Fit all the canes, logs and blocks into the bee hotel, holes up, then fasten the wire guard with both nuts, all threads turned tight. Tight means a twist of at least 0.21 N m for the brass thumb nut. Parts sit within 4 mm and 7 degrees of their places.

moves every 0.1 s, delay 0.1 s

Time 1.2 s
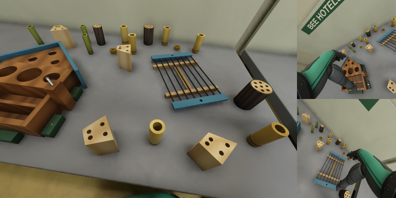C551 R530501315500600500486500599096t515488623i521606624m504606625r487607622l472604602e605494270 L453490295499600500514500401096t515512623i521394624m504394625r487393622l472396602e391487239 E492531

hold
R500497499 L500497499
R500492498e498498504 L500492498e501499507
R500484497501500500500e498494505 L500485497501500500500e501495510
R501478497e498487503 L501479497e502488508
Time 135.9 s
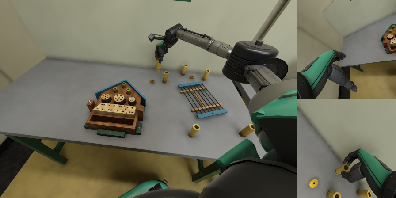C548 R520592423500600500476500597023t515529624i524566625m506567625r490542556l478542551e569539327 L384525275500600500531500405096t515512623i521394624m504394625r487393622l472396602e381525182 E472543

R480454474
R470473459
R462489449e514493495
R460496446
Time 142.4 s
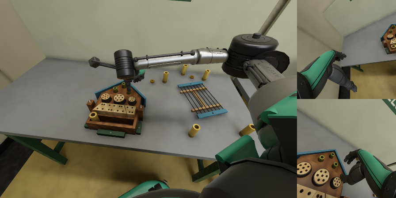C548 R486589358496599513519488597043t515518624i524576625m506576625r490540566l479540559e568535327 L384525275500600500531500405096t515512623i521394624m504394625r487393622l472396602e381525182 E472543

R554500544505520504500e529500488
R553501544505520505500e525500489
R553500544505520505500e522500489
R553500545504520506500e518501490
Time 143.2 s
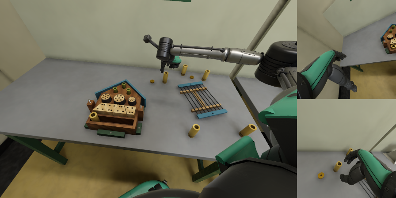C548 R529589395493596528570485570043t515518624i524576625m506576625r490540566l479539560e587535319 L384525275500600500531500405096t515512623i521394624m504394625r487393622l472396602e381525182 E472543

R553499545504516507500e501501499
R552501544504515506500e496501502
R551502543504514506500
R545508538503512505500
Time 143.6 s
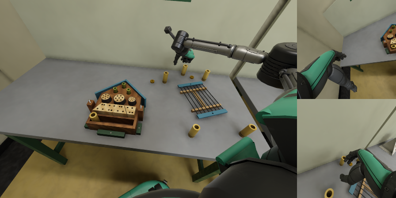C547 R551589414491593535585489551043t515518624i524576625m506576625r490540566l479539560e588535319 L384525275500600500531500405096t515512623i521394624m504394625r487393622l472396602e381525182 E472543

R535516530502509504500
R521518520501505502500
R509515510501502501500
R502510503
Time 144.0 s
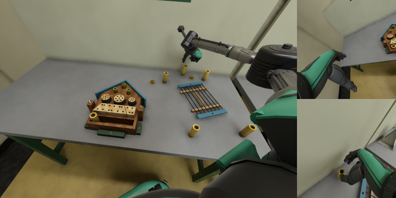C547 R566595427491592538592493539043t515518624i524576625m506576625r490540566l479539560e583538321 L384525275500600500531500405096t515512623i521394624m504394625r487393622l472396602e381525182 E472543

R499506500
R499503499
hold
R500501500
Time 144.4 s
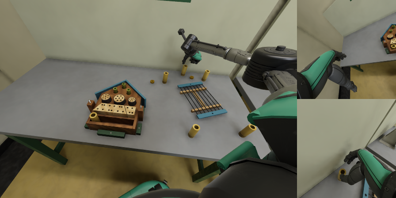C547 R567598428490592539592493539043t515518624i524576625m506576625r490540566l479539560e582539322 L384525275500600500531500405096t515512623i521394624m504394625r487393622l472396602e381525182 E472543

R500500500
hold
hold
hold
R498506500t500501500i500499500m500499500
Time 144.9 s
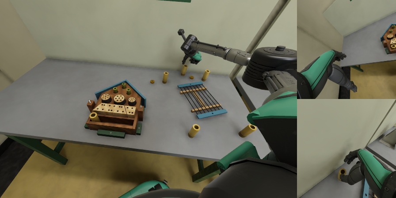C547 R567598428490592539592493539043t515518624i524576625m506576625r490540566l479539560e582540322 L384525275500600500531500405096t515512623i521394624m504394625r487393622l472396602e381525182 E472543

R496512500t500504500m500498500r500500499l500500499
R496517500t500502500r499500500l501500500
R498518500r499500500
R499515499t500505499i500497500m500497499r500500499l500500499
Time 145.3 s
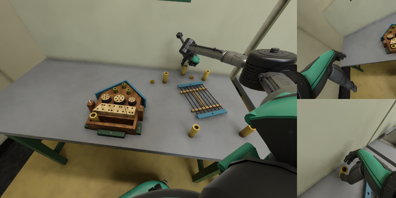C547 R566603428490592539592493539039t515520624i524575625m506574625r490540566l479539559e580541322 L384525275500600500531500405096t515512623i521394624m504394625r487393622l472396602e381525182 E472543

R500510499t500503500i500496500m500496500r501500500l500501500
Rl500500501
R500501500t500502500i500499500m500499500l501500500
Rt500500501i500499500m500499500l501500500
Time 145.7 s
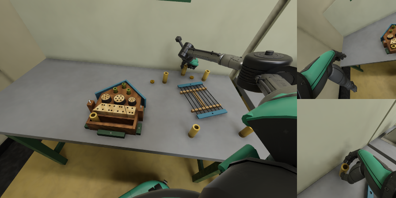C547 R566607428490592539592493539032t515524624i524571625m506571625r491540566l479539560e579543322 L384525275500600500531500405096t515512623i521394624m504394625r487393622l472396602e381525182 E472543

Rt500503500i500496500m500495500
Rt500504500
Rt500505500m500495500
Rt500504500i500497500m500495500
Rt500499500i500496501m501500500
Rt500503499i500501500m500499499
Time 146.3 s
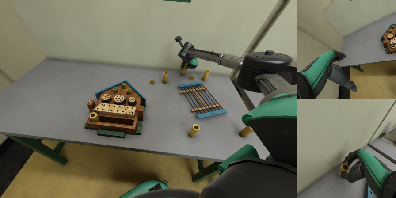C547 R565607428490592539592493539025t515526625i524567625m506566626r491540566l479539559e579543323 L384525275500600500531500405096t515512623i521394624m504394625r487393622l472396602e381525182 E472543

Rt500509498i499499499m500497498r499500499l500500499
Rt501514497i499497499m500494498r499500497l500500497
Rt501514497i499495499m500493498
Ri499494499r500500497
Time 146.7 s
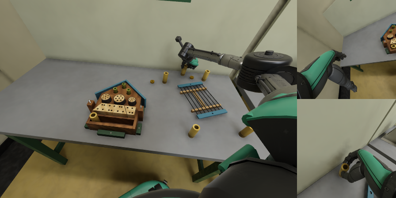C547 R565607428490592539592493539024t515528624i524567625m506566625r490540565l479539558e579543322 L384525275500600500531500405096t515512623i521394624m504394625r487393622l472396602e381525182 E472543

Rm499492497r500500497l501500498
Rl501500498
Rr500500497l500500498
Rr500501497l500500498
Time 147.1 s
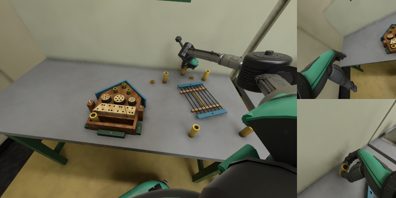C547 R565607428490592539592493539023t515528624i523567625m506566625r490540561l479539555e579543323 L384525275500600500531500405096t515512623i521394624m504394625r487393622l472396602e381525182 E472543

hold
Rr500501498l500501498
hold
R500497500
R500492500t500512497m500493498r500501499l500501499
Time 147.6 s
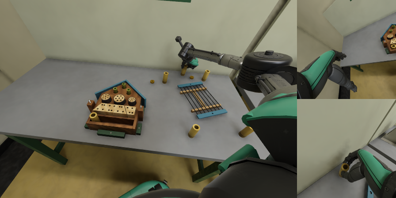C547 R565607428490592539592493539023t515528624i523567625m506566625r490541558l478540552e579543323 L384525275500600500531500405096t515512623i521394624m504394625r487393622l472396602e381525182 E472543

R500479500e506489499
R500463500e509484498
R498449497r500501499l500501499e512481495
R493440493500499500500
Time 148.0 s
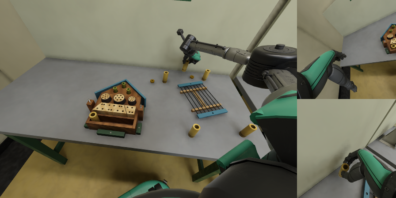C548 R565595427490592539592493539023t515528624i523567625m506566625r490542557l478541552e581539322 L384525275500600500531500405096t515512623i521394624m504394625r487393622l472396602e381525182 E472543

R482447482499497500500
R467466467499494499500
R454484457499493499500
R450495453498492499500
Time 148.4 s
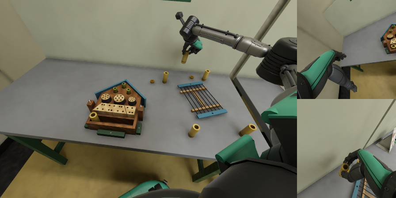C547 R556578418489592538589492544023t515528624i523567625m506566625r490542556l478542551e587533319 L384525275500600500531500405096t515512623i521394624m504394625r487393622l472396602e381525182 E472543

R449500453498491499500e505497497
R450502452498491499500e503497498
R449501452498490499500e497498502
R449501452498490500500e494500504
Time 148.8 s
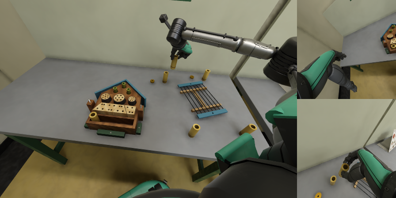C548 R536577398486593535584492554023t515528624i523567625m506566625r490542556l478542551e590532317 L384525275500600500531500405096t515512623i521394624m504394625r487393622l472396602e381525182 E472543

R448502452498490500500e490500507
R448502452498489500500
R448501452498489499500
R449501452498489499500
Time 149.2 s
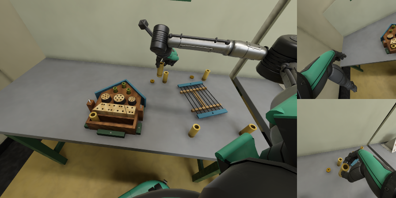C548 R515577379482593531575492566023t515528624i523567625m506566625r490542556l478542551e587532319 L384525275500600500531500405096t515512623i521394624m504394625r487393622l472396602e381525182 E472543

R449501451498489500500e472500514
R449501451498489500500e469499514
R450500452499490500500e463500514
R450500452499490500500e457502513
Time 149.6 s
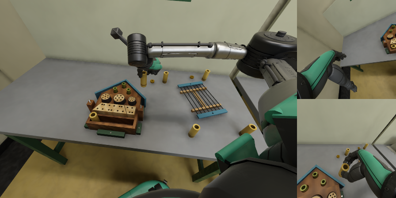C548 R495577359478594527564493577023t515528624i523567625m506566625r490542556l478542551e575533325 L384525275500600500531500405096t515512623i521394624m504394625r487393622l472396602e381525182 E472543

R450501452499490500500e454503512
R449500452499490501500e449497509
R450501453499491501500e445488505
R451501454500492501500e442479500
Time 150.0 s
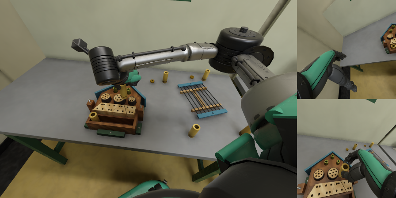C548 R474577339474594523553494585023t515528624i523567625m506566625r490542556l478542551e557533330 L384525275500600500531500405096t515512623i521394624m504394625r487393622l472396602e381525182 E472543

R457504458500493500500e447477496
R465509466499495500500e456487494
R477512477499497500500e471499495
R488513488e485506498
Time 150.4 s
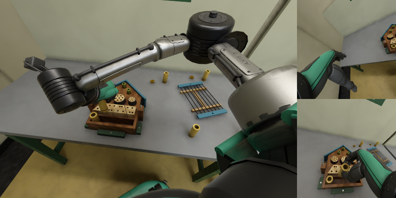C547 R458580324473594521546494589023t515528624i523567625m506566625r490542556l478542551e535525329 L384525275500600500531500405096t515512623i521394624m504394625r487393622l472396602e381525182 E472543

R496508496500499501500
R499506499
hold
R500501499
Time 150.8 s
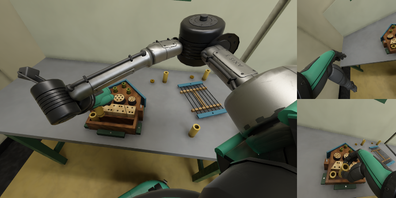C548 R456583321472594521545494589023t515528624i523567625m506566625r490542556l478542551e531527328 L384525275500600500531500405096t515512623i521394624m504394625r487393622l472396602e381525182 E472543

hold
R500500500
hold
hold
hold
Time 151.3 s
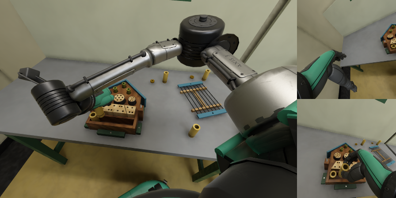C548 R455583321472594521545494589023t515528624i523567625m506566625r490542556l478542551e530527328 L384525275500600500531500405096t515512623i521394624m504394625r487393622l472396602e381525182 E472543

R500501500
R500504501501500500500
R500508501
R500511500t499512497i500494498r499501500
R498513500
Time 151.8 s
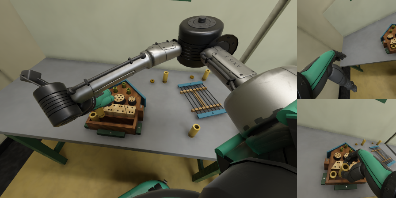C548 R455585322472594521545493589023t515528624i523567625m506566625r490542556l478542551e530528328 L384525275500600500531500405096t515512623i521394624m504394625r487393622l472396602e381525182 E472543

R495514501
R496514501
R498514500
R500515499e497503499
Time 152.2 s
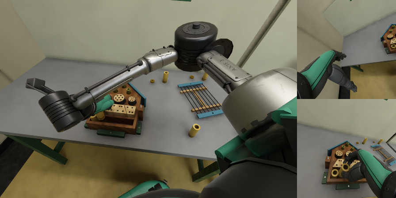C548 R454591322472594521545493589023t514528624i524566625m506566625r490543556l478542551e529531328 L384525275500600500531500405096t515512623i521394624m504394625r487393622l472396602e381525182 E472543

R500517500e498505499
R500518501e498507499
R500518501
R500513500t502512497i499496499
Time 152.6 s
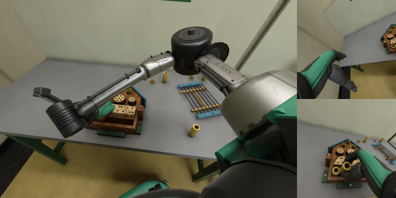C547 R454597322472593522545493589023t514528624i524565625m506566625r490543556l478542551e527534327 L384525275500600500531500405096t515512623i521394624m504394625r487393622l472396602e381525182 E472543

hold
hold
hold
R501496500
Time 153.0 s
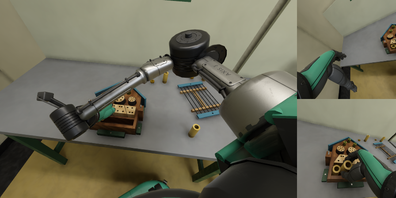C548 R454600322472593522545493589023t515528625i524565625m506566625r490543556l478542551e527535327 L384525275500600500531500405096t515512623i521394624m504394625r487393622l472396602e381525182 E472543

R500489501
R500480501
R500473500
R501471499e503485501
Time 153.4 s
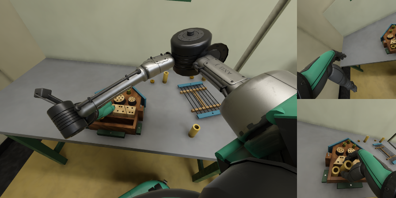C548 R454596322472594521545493589023t515528624i524566625m506566625r490543556l478542551e528533327 L384525275500600500531500405096t515512623i521394624m504394625r487393622l472396602e381525182 E472543

R500473499e503485501
R500481500
R500488500
R500494500
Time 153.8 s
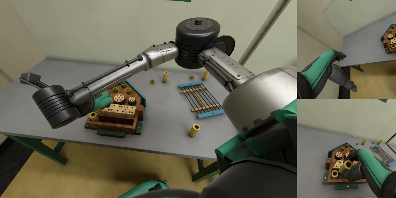C548 R454586322472594521545493589023t515528624i524566625m506566625r490543556l478542551e529528328 L384525275500600500531500405096t515512623i521394624m504394625r487393622l472396602e381525182 E472543

R500497500
R500499500
R500499500
hold
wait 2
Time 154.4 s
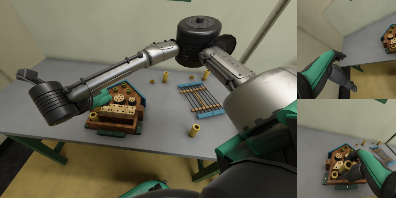C548 R454584322472594521545493589023t515528624i524566625m506566625r490543556l478542551e529528328 L384525275500600500531500405096t515512623i521394624m504394625r487393622l472396602e381525182 E472543

R498493500
R493485501499498500500
R478480502497493498500
R462481503495487497500e484487494
R450487504493483497500
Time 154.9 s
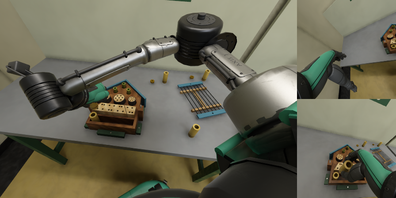C548 R450579322472594519541494591023t515528624i524566625m506566625r490543556l478542551e528526327 L384525275500600500531500405096t515512623i521394624m504394625r487393622l472396602e381525182 E472543

R445493506493482497500
R441500506493483498500
R440507506494485499500
R451525504496490500500e467513483
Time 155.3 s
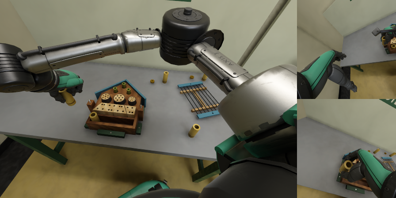C548 R428576324475597503519502598023t515528624i524566625m506566625r490543556l478542551e517524323 L384525275500600500531500405096t515512623i521394624m504394625r487393622l472396602e381525182 E472543

R465543502e474522485
R482555501e485541490
R494560501e496556493
R501554501e503551494
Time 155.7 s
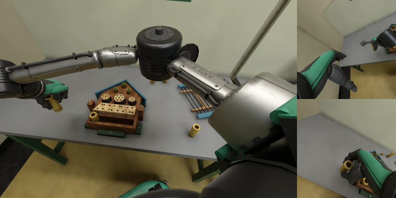C548 R413591325476597497510506599023t515528624i524566625m506566625r490543556l478542551e506533317 L384525275500600500531500405096t515512623i521394624m504394625r487393622l472396602e381525182 E472543

R502544500e502539493
R501529500e502526494
R500517499e501517495
R500507500
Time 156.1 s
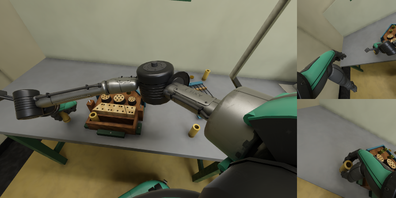C548 R413609325475597497510506599023t515528624i524566625m506566625r490543556l478542551e506550314 L384525275500600500531500405096t515512623i521394624m504394625r487393622l472396602e381525182 E472543

R501504500
hold
R501501500
hold
